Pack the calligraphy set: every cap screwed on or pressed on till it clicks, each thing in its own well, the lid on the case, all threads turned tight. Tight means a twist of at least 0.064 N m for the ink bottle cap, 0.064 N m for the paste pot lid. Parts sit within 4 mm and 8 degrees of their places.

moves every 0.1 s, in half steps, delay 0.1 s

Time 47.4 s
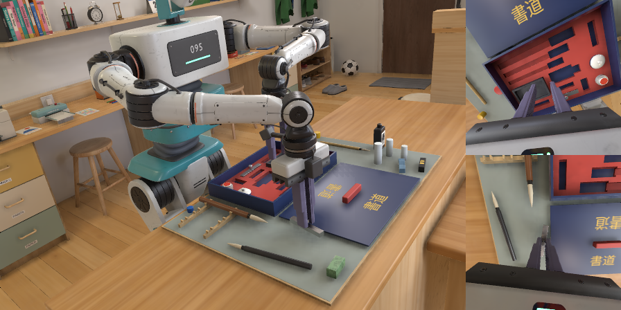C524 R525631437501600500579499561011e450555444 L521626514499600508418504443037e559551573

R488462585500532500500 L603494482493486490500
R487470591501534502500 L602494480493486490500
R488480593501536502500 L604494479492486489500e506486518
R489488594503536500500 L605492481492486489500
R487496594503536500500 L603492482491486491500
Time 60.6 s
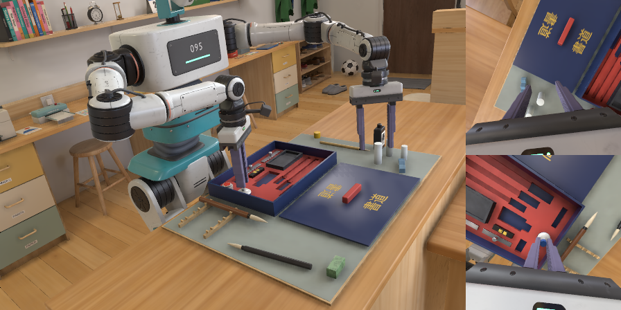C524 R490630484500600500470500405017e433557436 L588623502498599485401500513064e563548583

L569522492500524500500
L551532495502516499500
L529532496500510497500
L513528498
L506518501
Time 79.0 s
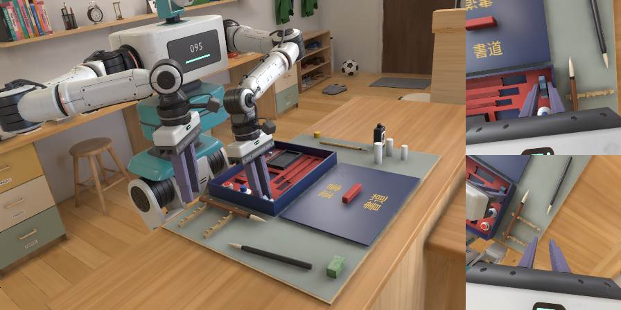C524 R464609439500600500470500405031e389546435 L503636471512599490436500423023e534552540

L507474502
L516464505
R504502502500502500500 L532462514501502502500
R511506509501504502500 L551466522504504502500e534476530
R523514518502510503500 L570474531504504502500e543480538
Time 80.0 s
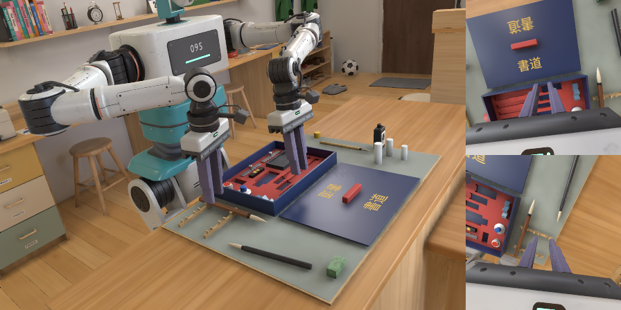C524 R476618449494600505453501412031e403549432 L531623483508599493431500427023e550544556

R552552541503522508500 L591488537502506503500e530494552
R543548535504520505500 L590490539504506502500
R533536525502514503500 L590490539504504502500
R522524516501508502500 L590492539504504502500
R513514508500506500500 L588496540504506502500
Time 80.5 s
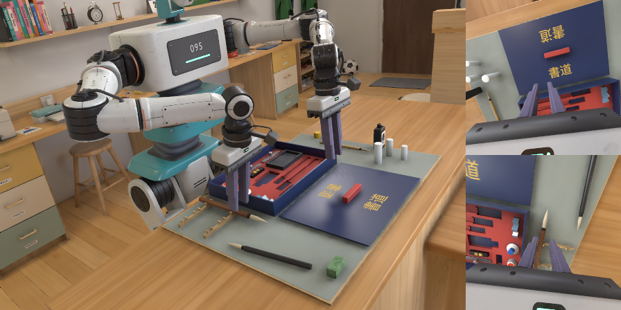C524 R488630458488599509438500421031e422555433 L556620494504600496428501431023e558544570

R505506504500502500500 L588496540502506503500e512500531
L590500539502504503500e509498526
L593502539504504502500
L584506538504506502500
L574508533
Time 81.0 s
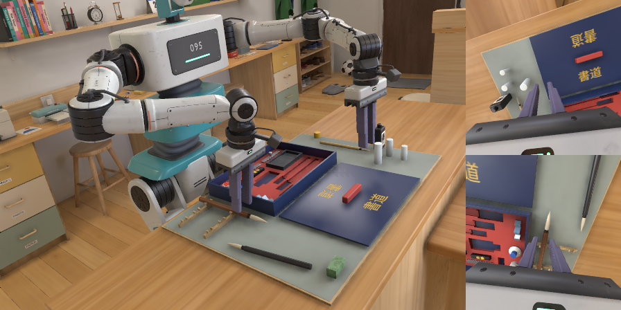C524 R489631459488599509437500422031e424555434 L581620505501600499425500434023e561545577

L558506525503504500500
L539504516
L520502507
hold
hold
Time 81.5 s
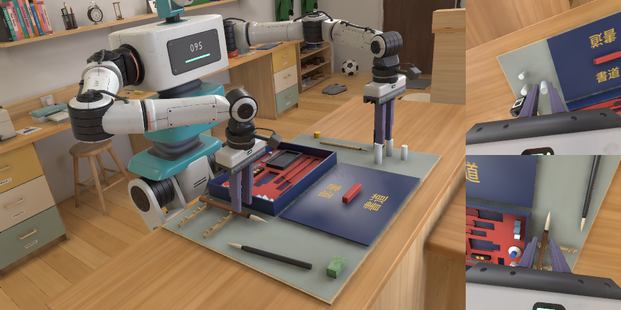C524 R489631459489599510437500422031e424555434 L593621510500600500423500436023e561547577

hold
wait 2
L500500500500500500515
R499502498 L498502501
R499504496500502500500 L496502505
R499508496 L495502506
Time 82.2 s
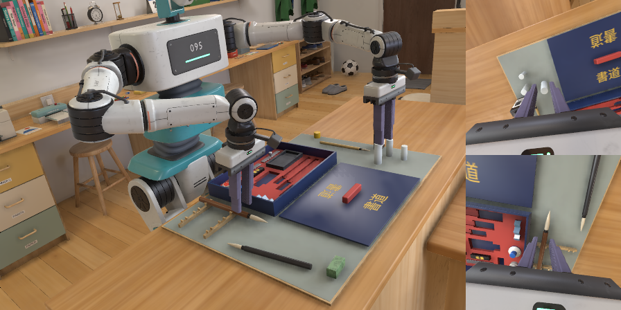C524 R489631458489599510437500423031e424555434 L592622510500600500423500436038e561547577

R500512497 L495502506
R500516497 L493504508
R500518497 L493504508
R502518499 L493506508498502501500
R500514500 L495514506
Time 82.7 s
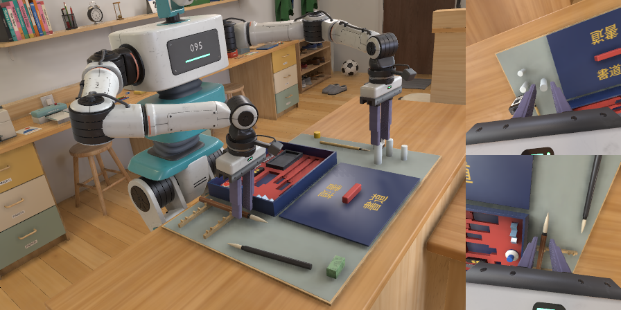C524 R489635457488599510436500423031e424557434 L591623512500600500423500437038e562547580

R500508500 L495520506
L497524502
L498522501
L500516500
L500510500
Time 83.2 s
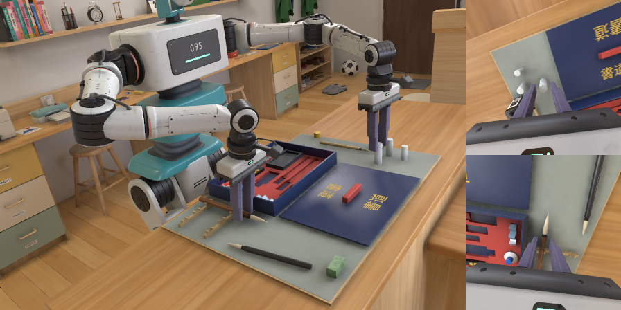C524 R489637457489599510436500423031e424558434 L590628513500600500422500437038e563550582

hold
hold
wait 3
R500500500498500501469 L500500500500500500462
hold
R500500500500500500500
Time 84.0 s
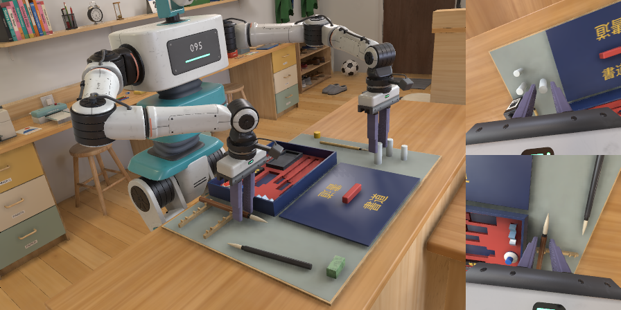C524 R489637458488599509436499423031e424558434 L590629513500600500422500437038e562550582

hold
hold
hold
R500494500
R500486500500500500500
R500470500
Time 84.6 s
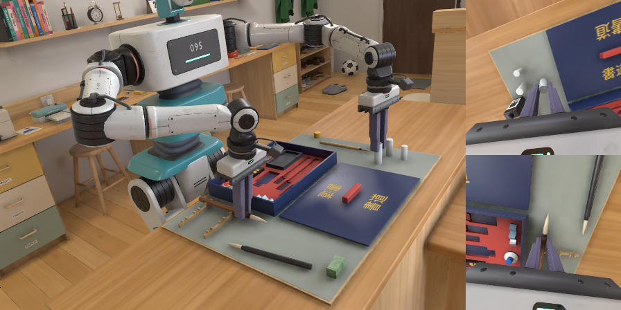C524 R489636458489599509436500423014e424558434 L590629513500600500422500437021e562550582

R500452500
R507440502498500497500
R515436507495500494500
R525440511489500488500
R539452516484500482500
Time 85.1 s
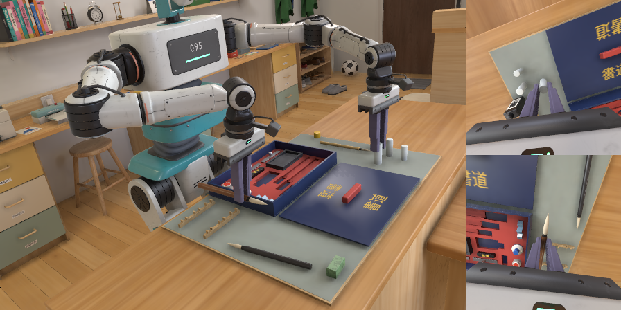C524 R490623458491599507436500423014e424552434 L590629513500600500422500437021e562550582

R549462519481500477500
R554466520478500474500
R557468520477500472500
R556468523477500472500e530482508
R556468523477500472500e534482510 L500494500
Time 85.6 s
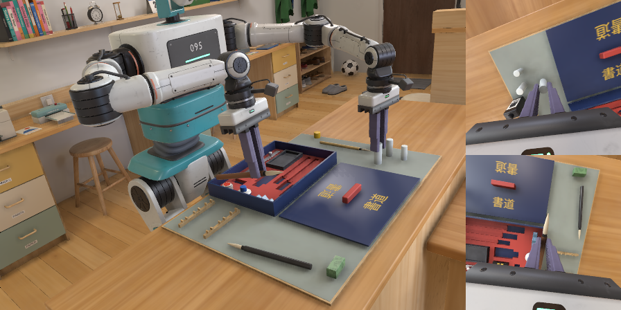C524 R504612463513598488436499423014e429547435 L590629513500600500422500437021e562550582

R555470522477500472500e535484511 L500486500
R555470522477500472500 L500472500e502480503
R554470523477500472500 L500454500
R554468523477500472500 L500434500
R554470523477498472500 L500424500
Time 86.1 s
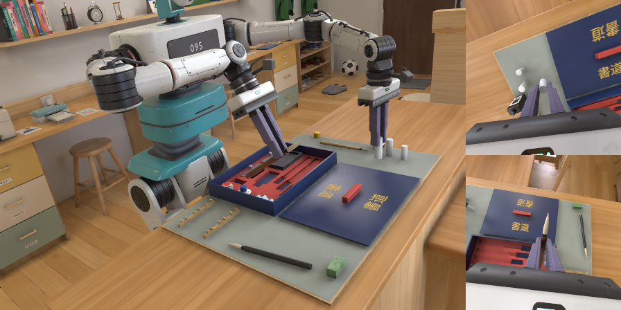C524 R519603469538587467435500424014e440543438 L590623513500600499422500437021e563546583

R554470523477498472500 L500420500
R554468523477500472500 L500418500
R554468523477500472500 L498418501
R552470524477500472500 L497420500e492458493
R552474524477500472500e552492541 L489424491
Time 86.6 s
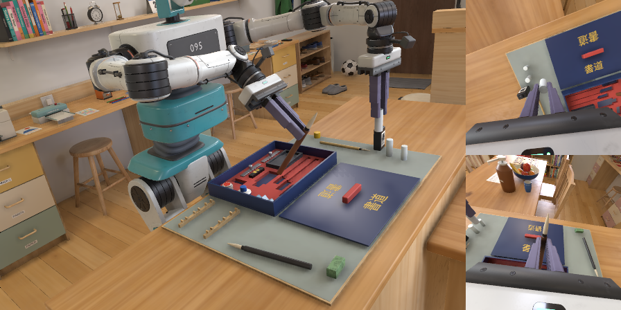C524 R534595476558565451436500423014e454542446 L590601513500600499422500437021e562537583

R552480524477500472500e556478553 L477430482
R553490526477500472500e557476558 L462436471
R550500525478500474500e558482566 L447444462
R546510523478500474500e557486575 L439448453
R541522522481500477500e551502574 L434452449
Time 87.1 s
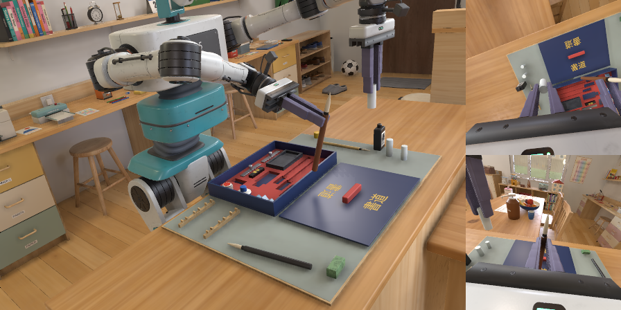C524 R548590482571535439435500424014e470538461 L582582507500600500422500437021e558527577

R534526520484498482500e541508567 L432452448
R522528514491498487500e529514550 L432452448
R513526508494500492500 L435456451
R504520502 L441460456500500500500
R500514500 L455470469
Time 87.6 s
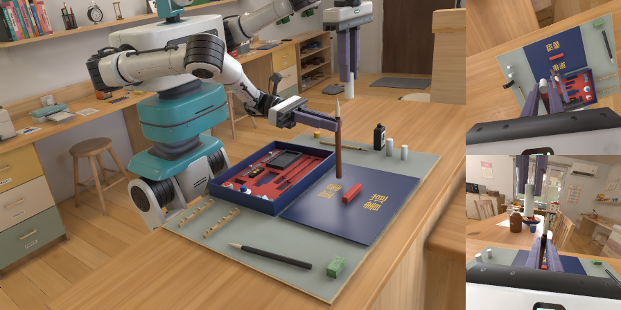C524 R557597487576514436435500424014e480541477 L563568493500600500422500437021e550520565

R500506500 L472478478
L483488487
hold
hold
hold
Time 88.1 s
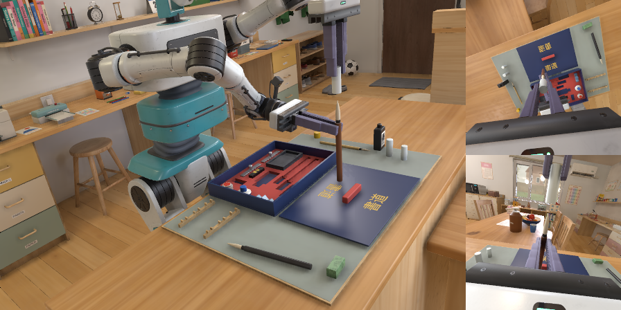C524 R557599487576515436435500424014e480542477 L556563488500600500422500437021e545518559

hold
hold
L503502500
R500504500 L504504499
R500506500 L504510499
R500508500 L502520499
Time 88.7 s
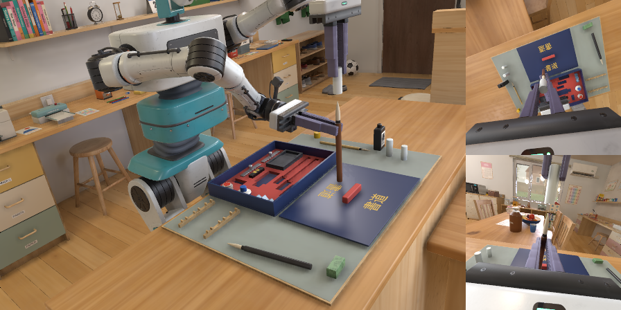C524 R557599487576515436435500424014e480542477 L556564488500600500422500437021e545518559

R500506500 L500532500
R500504500 L500540500
R500504500 L500542500
L500542500
L500540500e509512506
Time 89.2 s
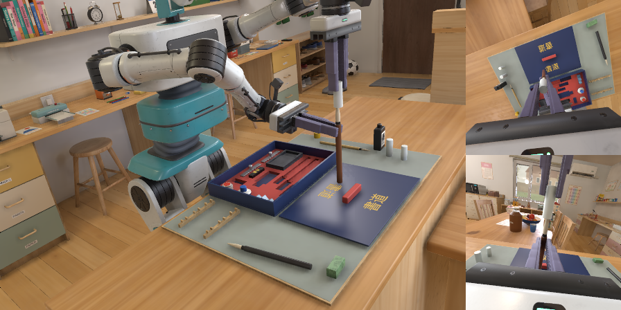C524 R557600487576514436435500424014e480543477 L556574488500600500422500437021e548522560

L500538500
L502530499
L502522499
L500516500
L500510500
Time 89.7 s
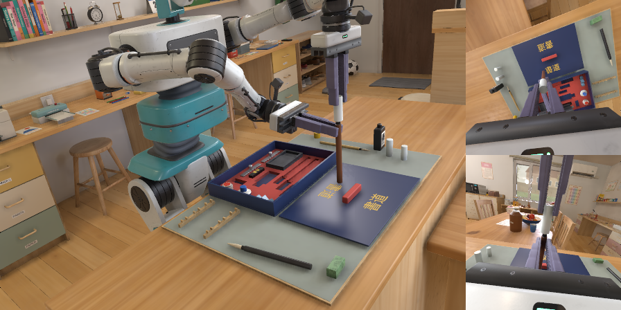C524 R557600487576514436435500424014e480543477 L556582487500600500422500437021e550526561

L502506499
hold
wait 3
L503506500502500499510
L503506500502500499506
hold
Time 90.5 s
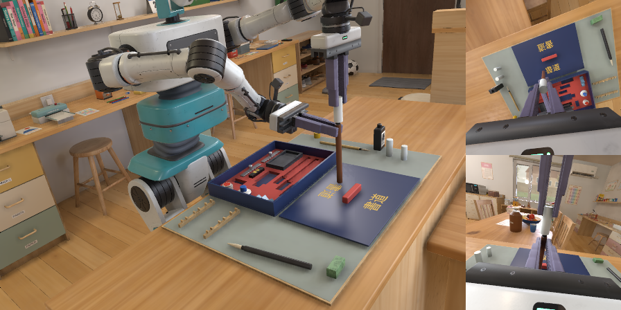C524 R557600487576514436435500424014e480543477 L556582487500600500422500437021e550526561

hold
hold
hold
L499496498
L499490498
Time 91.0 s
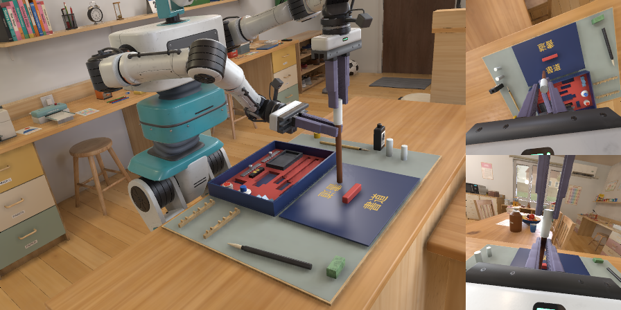C524 R557600487576514436435500424014e480543477 L556583488500600500423500437027e550527561

L500484500
L500478500
L500478500
L500484500
L500490500
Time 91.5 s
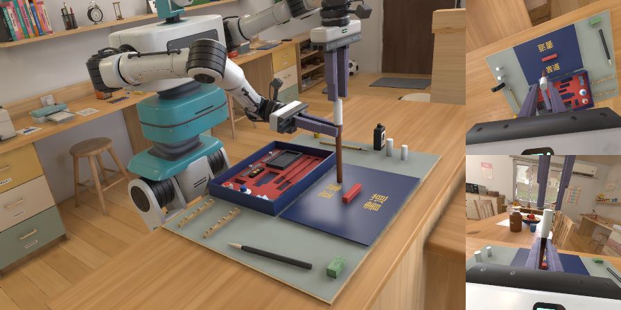C524 R557600487576514436435500424014e480543477 L556578488500600500422500437027e549525561

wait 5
L500500500500500500473
hold
hold
hold
hold
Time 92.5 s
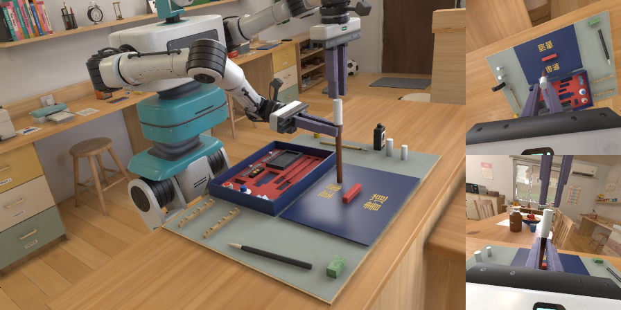C524 R557600487576514436435500424014e480543477 L556577488500600500422500437008e549524561

hold
L500504500
L500510500
L502514499
L503516500
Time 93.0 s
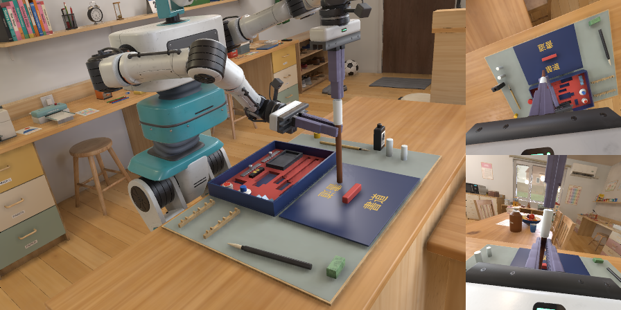C524 R557600487576514436435500424014e480543477 L556578488500600500422500437000e549525561

L500518500
L500520500
L500526500
L503532500
L503536500
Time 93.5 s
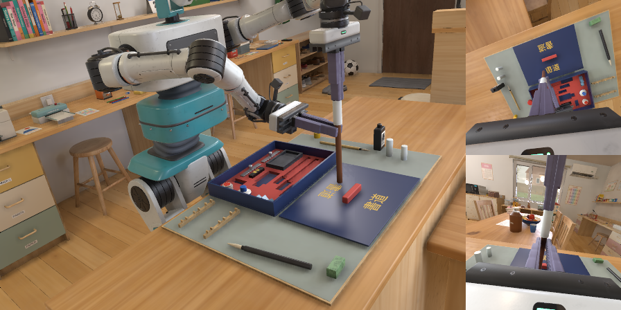C524 R556600487576514436435501424014e480544477 L556579488501600499423500437000e550525561

L503540500
L503540500503500500500
hold
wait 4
L503532500
L503522500
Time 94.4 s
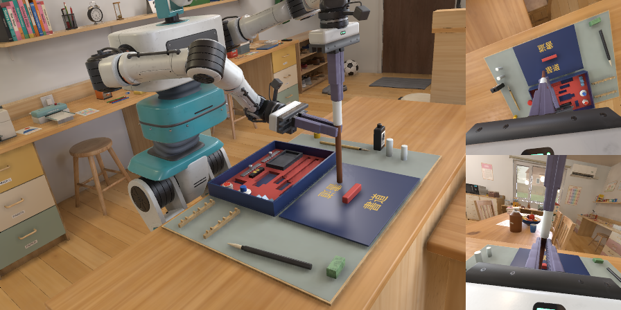C524 R556600487576514436435500424014e480544477 L556580488501600499423500437000e550526562

L503502500e496492498
L503482500
L502462499
L499454498
L499468498
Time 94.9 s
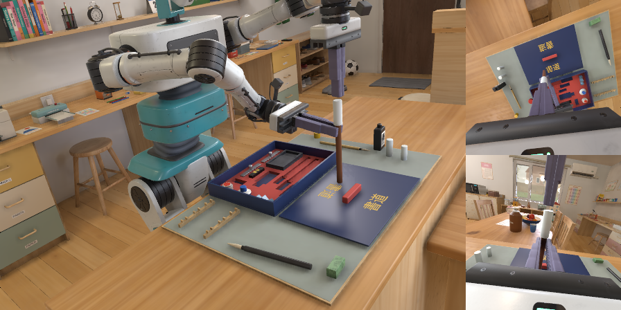C524 R557600487576514436435500424014e480543477 L556576488501600500423501437000e548523561

L500484500
L500494500
hold
hold
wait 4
L502502499
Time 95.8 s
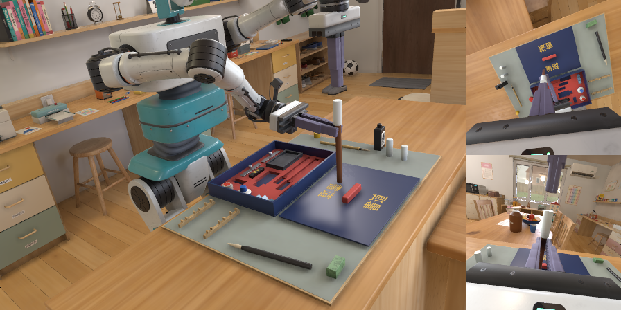C524 R557600487576514436435500424014e480543477 L556571488501600500423501437000e547521560

hold
L502502499
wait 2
R500494500 L503500508
R500484500501500502500 L503498518
R500472500506500501500 L504496532
R496468501512500499500 L505496544
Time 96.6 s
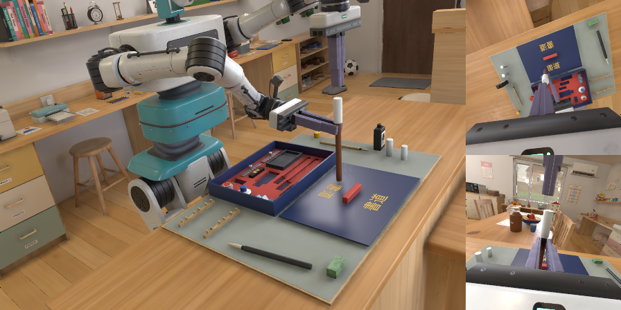C524 R557598487576516436436501424014e480542477 L557571490501600500422501437000e548521562

R492472499520502500500e486464481 L508500549
R490480497527504500500e484458482 L507502547
R488490501533506501500e483468480 L504504536
R486498501536508501500 L504504522
R484502499536508501500 L501502509
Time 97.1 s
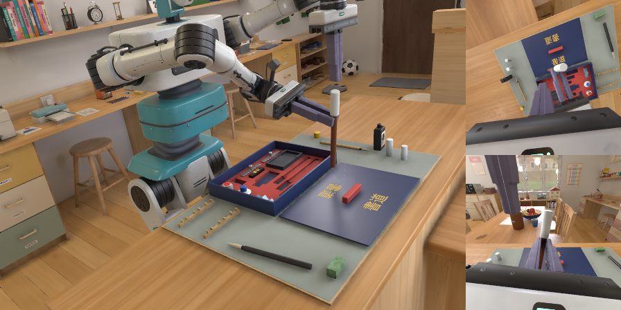C524 R554593487573531440433518428014e476533471 L558571502501600500423501437000e555521574

R486504501536508501500
R486506501536510501500
R487510502537510503500
R486514501535510504500
R484514502534512502500
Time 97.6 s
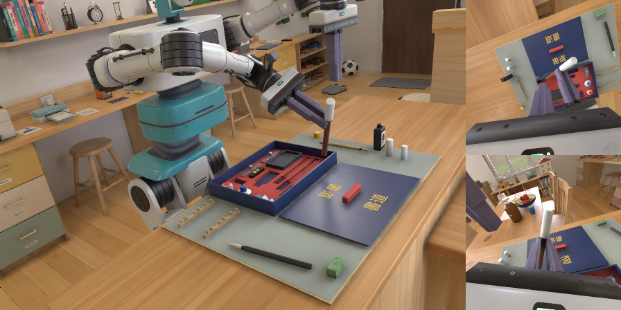C524 R550594487568552448427539445014e469535462 L558571502501600500423501437000e555521575

R484512502532514504500
R485514503534514505500e482528476
R484512502534516505500e482524479
R484512502532518506500 Le498496501
R484512502532518506500
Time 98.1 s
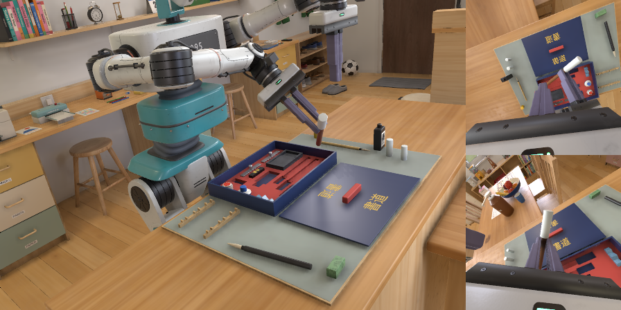C524 R545598488558570459419550470014e464540455 L558571502501600500423501437000e555522575

R482512503532518506500
R482514503530518508500
R484512502530520510500
R484510502530520510500
R484510505529520509500
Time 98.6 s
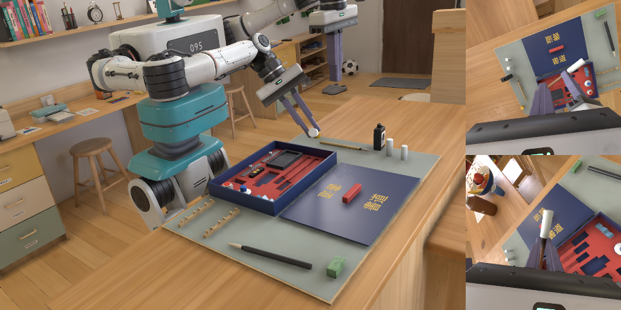C524 R541601488546584472412548501014e461544451 L558571502501600500423501437000e555521575

R482510503527522510500
R482510503528522512500
R482510503527522513500
R482510503525524514500
R482510503525524514500
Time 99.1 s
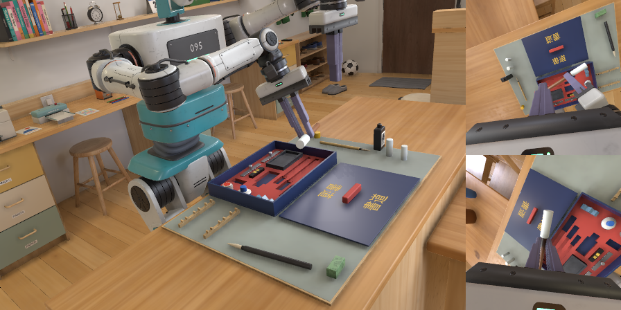C524 R536604489532594488411534531014e458549449 L558571502501600500423501437000e555521575

R484508505523524515500
R482508503523524515500
R484510505522524516500
R484514502520522517500
R485522503518518514500
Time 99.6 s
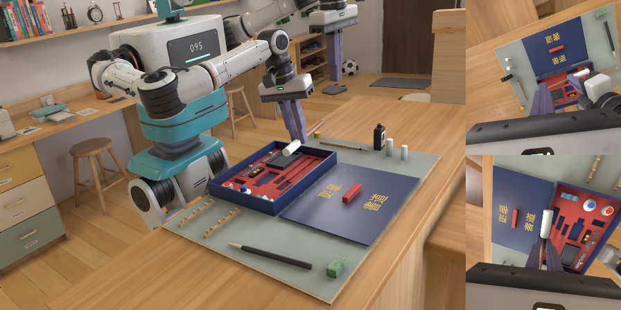C524 R531606490517599504418512556014e457553448 L558571502501600500423501437000e555521575

R488536504513514511500
R494552502508510507500
R497566502
R500574500
R499570498500500500500
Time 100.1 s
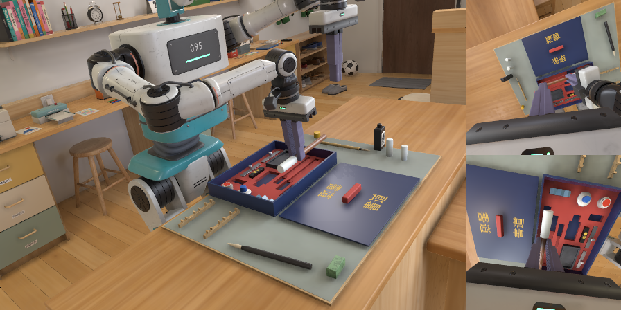C524 R529620491510599511423500564014e456560449 L558571502501600500423501437000e555521575

R499560498
R500542500
R501526502
R500512500
hold
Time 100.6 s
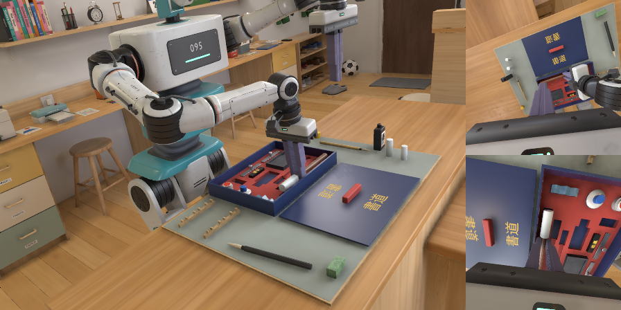C524 R529632491510599511423500564014e455567450 L558571502501600500423501437000e555521575

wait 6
L500498500
hold
hold
hold
R502500499500502500500
R500502497
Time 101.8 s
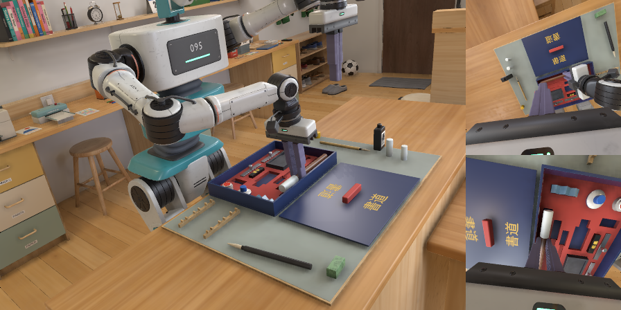C524 R529632491510599511423500564014e455567450 L558571502501600500423501437000e555521575

R500504497
R499506498
R500508500
R500510500
R500512500
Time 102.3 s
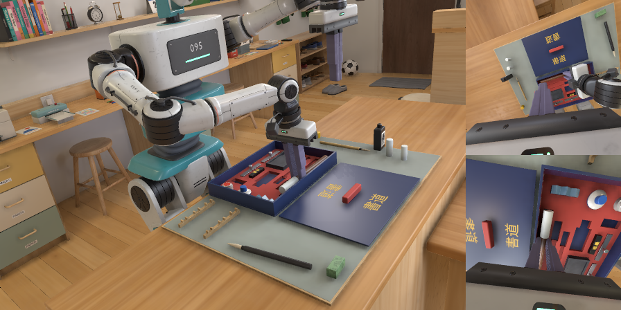C524 R529634490510599511424500565014e455567450 L558571502501600500423501437000e555521575

R500512500
R500508500
R500506500
hold
hold
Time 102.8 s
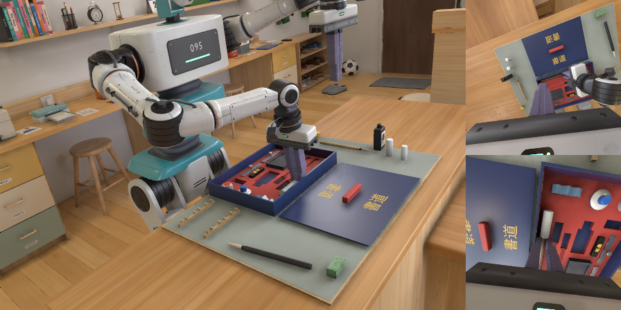C524 R529636490510599511424500565014e455569450 L558571502501600500423501437000e555521575

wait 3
R500500500500500500510 L500500500500500500540
R500500500500500500504 L500500500500500500540
L500500500500500500540
L500500500500500500540
L500500500500500500524
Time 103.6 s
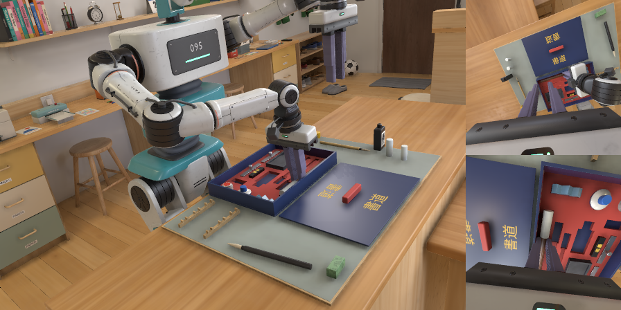C524 R529636490510599511424500565016e455569450 L558571502501600500423501437036e555521575

hold
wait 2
R500498500 L500504503500498500500
R500492500 L498508507500494500500
R500482500 L497516512500486500500
R500472500 L496526518500480500500
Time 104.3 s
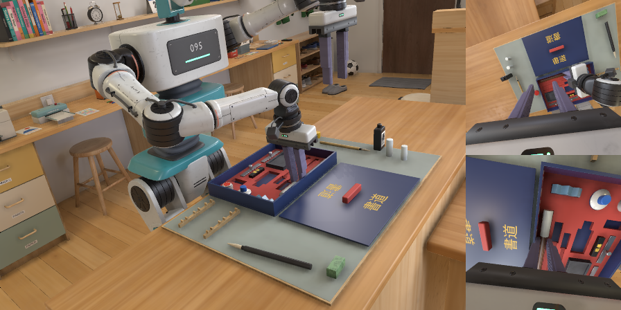C524 R529636490510599511424500565018e455568450 L558572503501600500424501435049e556521576

R500464500 L494536526500474500500
R500456500 L492544530500468500500
R495454496 L492548533500466500500
R486458491500496500500 L492548533498466501500
R471466477498492501500 L492550533498466501500e513514538
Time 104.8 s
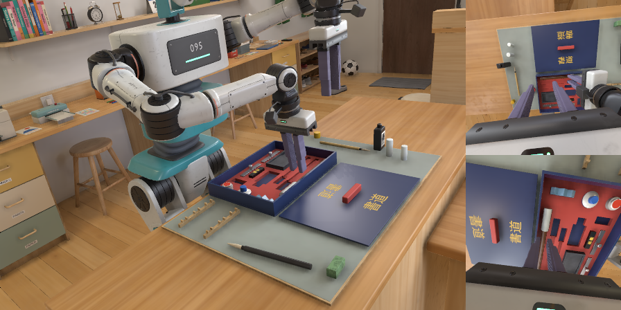C524 R529625490510599511424500565018e455564449 L556582510501600500443501418049e560525584

R456472463497488502500 L490550534501466502500
R440478452496484501500 L490548534501466502500
R430482442494480502500 L492550533500464500500
R422486438495478504500 L492550533500464500500
R422486438495478504500 L490550534500466500500
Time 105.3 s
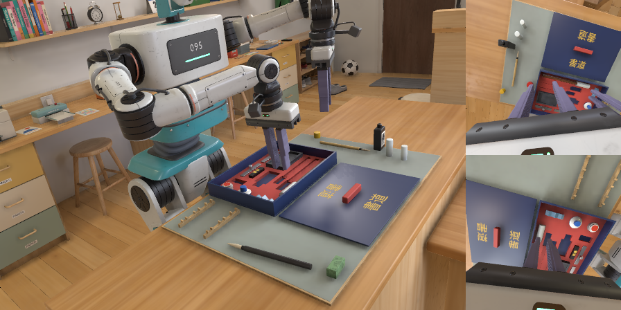C524 R515618479508599509416502554018e443559440 L554596519501600500473500404049e563530594

R422486438495480504500 L492550533500466500500
R422486438495480504500 L492550533500466500500
R421488436495478504500 L492550533501466502500e503514528
R421486436495478504500 L491550531501466502500e502512526
R428486441495480504500 L492550533500466500500
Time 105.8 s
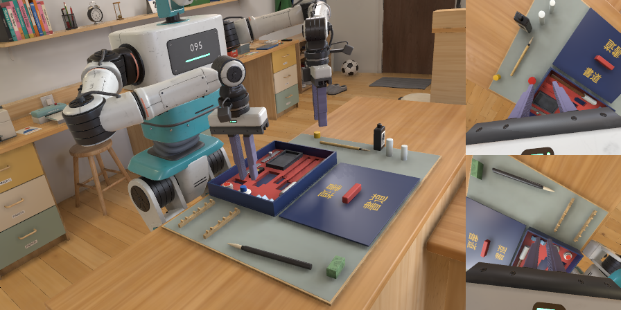C524 R493614462505600505407502536018e420556433 L552610528500600500506500400049e564535602

R436488450495482504500 L490550534500466500500
R451492459497486502500 L492552533500466500500
R467496472498490501500 L492554530500468500500
R482498486 L493552525500474500500
R494500495 L496548518500482500500
